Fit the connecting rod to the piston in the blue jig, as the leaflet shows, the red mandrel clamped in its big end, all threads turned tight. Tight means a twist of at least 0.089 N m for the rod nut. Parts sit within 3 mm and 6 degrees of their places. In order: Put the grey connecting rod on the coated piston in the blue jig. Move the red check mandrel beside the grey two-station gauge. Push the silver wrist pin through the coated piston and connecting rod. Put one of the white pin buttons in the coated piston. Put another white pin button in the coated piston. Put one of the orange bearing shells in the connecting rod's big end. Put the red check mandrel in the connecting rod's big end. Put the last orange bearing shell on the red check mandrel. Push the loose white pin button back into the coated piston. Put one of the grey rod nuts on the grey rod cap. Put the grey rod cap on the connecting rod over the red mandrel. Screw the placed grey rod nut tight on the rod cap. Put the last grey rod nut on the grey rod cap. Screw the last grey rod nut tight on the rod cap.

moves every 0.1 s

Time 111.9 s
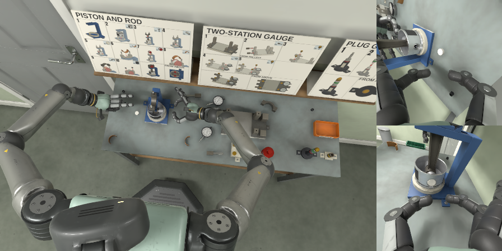C574 R486814355412540528516470594023t500479629i523602629m500519631r477602629e572744271 L421809357567574502426567497030t500525629i523397629m500477631r477398629e346723291

L498497496516522513500
L502499496516523513500
L507501496515523513500
L511502497514523513500
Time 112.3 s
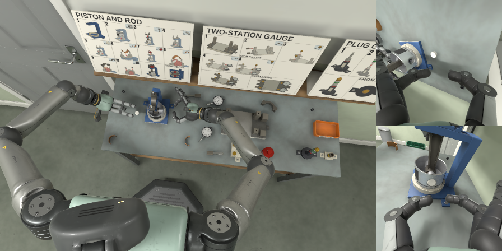C574 R486814355412540528516470594023t500479629i523602629m500519631r477602629e572744271 L421809356552585502421547539030t500525629i523397629m500477631r477398629e348719294

L514503497513524513500
L515503497512525513500
L516503497510525512500
L516504497509525512500e526492523
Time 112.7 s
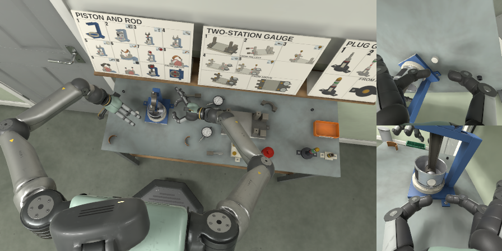C574 R486814355412540528516470594023t500479629i523602629m500519631r477602629e572744271 L427811355536593502436523573030t500525629i523397629m500477631r477398629e355717302

L516505497507525513500e530493523
L516503498507526513500e532495522
L514503497505523511500
L511502498503518508500
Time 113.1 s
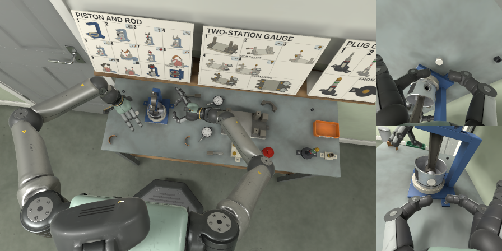C574 R486814355412540528516470594023t500479629i523602629m500519631r477602629e572744271 L433813354521598501462507592030t500525629i523397629m500477631r477398629e366714310

L506501498502511505500
L502500498501504503500
hold
L500499499500500500500
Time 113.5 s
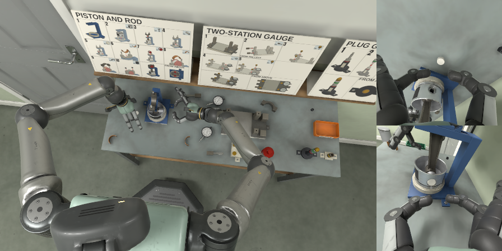C574 R486814355412540528516470594023t500479629i523602629m500519631r477602629e572744271 L435814354514599501475502597030t500525629i523397629m500477631r477398629e370713312

hold
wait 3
L500500499
hold
hold
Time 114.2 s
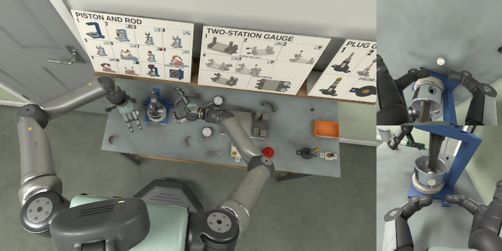C574 R486814355412540528516470594023t500479629i523602629m500519631r477602629e572744271 L435814354514599501475502597030t500525629i523397629m500477631r477398629e370713312

hold
L502505501
L504511502
L505516502
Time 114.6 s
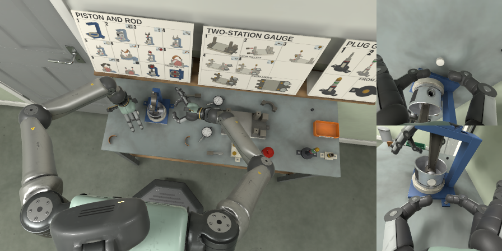C574 R486814355412540528516470594023t500479629i523602629m500519631r477602629e572744271 L436817354514599501475503597030t500525629i523397629m500477631r477398629e372715312

L504518502
L504517501
L503515499
L502513498
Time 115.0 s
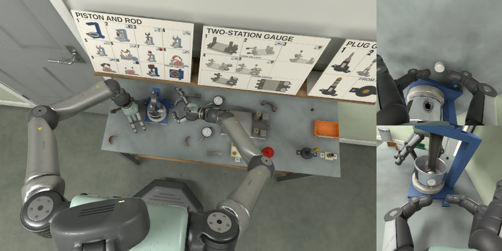C574 R486814355412540528516470594023t500479629i523602629m500519631r477602629e572744271 L438825355514599501475503597030t500525629i523397629m500477631r477398629e376719313

L501510499
L500506499
hold
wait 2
L501498499
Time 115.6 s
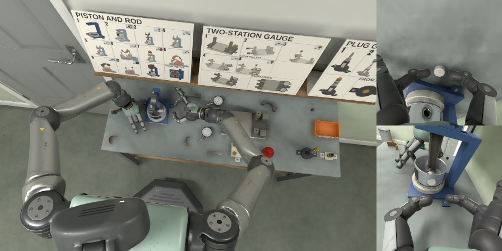C574 R486814355412540528516470594023t500479629i523602629m500519631r477602629e572744271 L438828355514599501475503597030t500525629i523397629m500477631r477398629e377721313

hold
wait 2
Lt500496500m500503500
Lt500493500m500507500
Lt500489500m500510500
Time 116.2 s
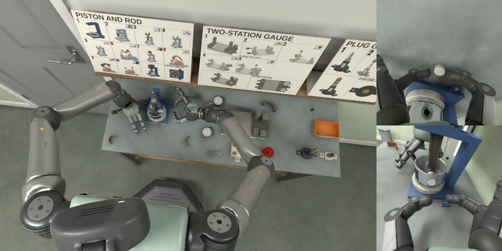C574 R486814355412540528516470594023t500479629i523602629m500519631r477602629e572744271 L438827355514599501475502597025t500522629i523397629m500479631r477398629e377721313

Lt500499500m500502499
Lt500495497i500502502m500509495r500502502
Lt500501499i500501500m500505498r500500501
Lt500500499i500502501m500506499r500502502
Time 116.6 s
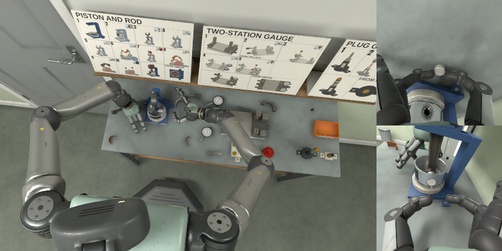C574 R486814355412540528516470594023t500479629i523602629m500519631r477602629e572744271 L438827355514599501475502597015t500518628i523399630m500485629r477398630e377721313

Lt500499499i500502502m500506499r500505504
Lt500496499i500502502m500507498r500506505
Lt500495498i500502502m500507497r500506505
Lt500494497i500504503m500508496r500506505
